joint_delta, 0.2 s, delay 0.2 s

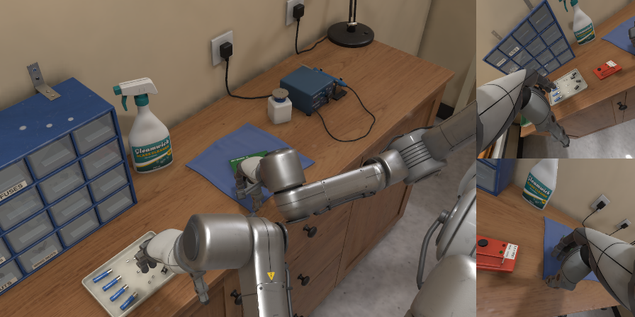R joints 30 2 -58 90 -15 -104 89, 569 26 39, 6 -4 -100, 87 -48 7, 43, tips 14 21 134, 25 80 136, 6 80 136, -11 81 132. L joints 2 43 -12 139 25 -91 39, 484 338 162, 0 0 -100, -100 0 0, 104, tips 9 10 133, 25 -112 135, 6 -113 135, -11 -113 131. Torso joints 796. Base. Camera 93 648 904, 46 -56 -69, -79 -62 -2

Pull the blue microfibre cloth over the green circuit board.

R493495493482494514510499t500501500i500500500m500500500r500500500 B500500500
